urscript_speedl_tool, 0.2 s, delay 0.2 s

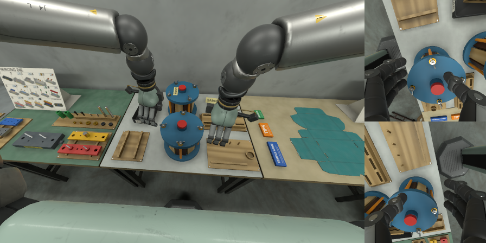R 132 391 263, 0 100 0, -25 0 -97, 69, tips 0 -44 145, 23 43 147, 0 43 147, -23 43 146. L -118 396 356, 1 100 0, 34 -1 94, 69, tips 0 44 145, 23 -43 146, 0 -42 146, -23 -43 147. Base. Camera 679, 0 78 63, 100 0 0

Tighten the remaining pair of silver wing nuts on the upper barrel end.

speedl(in_tool([0.084, -0.001, -0.024, 0.00, -0.02, -0.27]), a=5) # right
rq_move(115) # right
set_thumb([0.000, 0.000, 0.000]) # right
set_index([0.000, 0.000, 0.000]) # right
set_middle([0.000, 0.000, 0.000]) # right
set_ring([0.000, 0.000, 0.000]) # right
speedl(in_tool([0.113, -0.157, -0.036, -0.01, -0.02, -0.48]), a=5) # left
rq_move(115) # left
set_thumb([0.000, 0.000, 0.000]) # left
set_index([0.000, 0.000, 0.000]) # left
set_middle([0.000, 0.000, 0.000]) # left
set_ring([0.000, 0.000, 0.000]) # left
set_base([0.000, 0.000, 0.00])
